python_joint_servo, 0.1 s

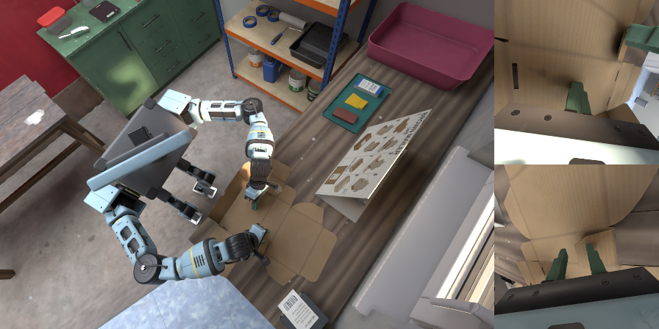R joints 139 25 -89 70 105 -74 52, 685 -88 861, 20 40 -90, -8 -90 -42, 36. L joints 130 26 -80 89 102 -69 55, 594 6 836, 8 -54 -84, -14 -84 53, 0. Torso joints 204. Base. Camera 786 -182 1841, -28 32 -91, 88 45 -12
right.servo_j([2.433, 0.435, -1.548, 1.216, 1.834, -1.285, 0.910])
right.gripper.move(0.036)
left.servo_j([2.275, 0.459, -1.397, 1.549, 1.778, -1.204, 0.957])
left.gripper.move(0.000)
torso.move(0.204)
base.move(0.000, 0.000, 0.000)

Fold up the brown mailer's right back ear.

right.servo_j([2.424, 0.393, -1.574, 1.187, 1.802, -1.301, 0.922])
left.servo_j([2.261, 0.454, -1.416, 1.542, 1.766, -1.210, 0.951])
